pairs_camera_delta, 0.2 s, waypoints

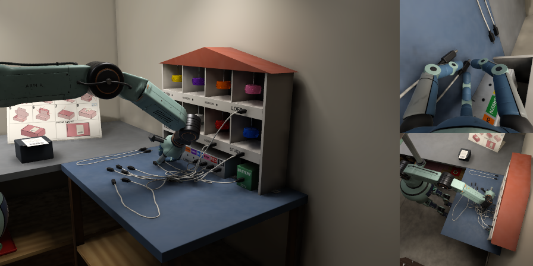R -146 99 1391, -45 47 76, 52 -55 65, 20, tips 0 -16 146, 17 9 147, -16 10 146. Base. Camera 454, 1 -97 -24

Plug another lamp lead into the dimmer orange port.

position x=-1 y=+3 z=+1 rotation rx=-0.1 ry=+0.0 rz=+0.0 grip=-16 thumb thumb_x=+0 thumb_y=+14 thumb_z=-4 index index_x=-3 index_y=-2 index_z=+0 middle middle_x=+15 middle_y=-9 middle_z=-7 | base forward=+0 left=+0 turn_left=+0.0
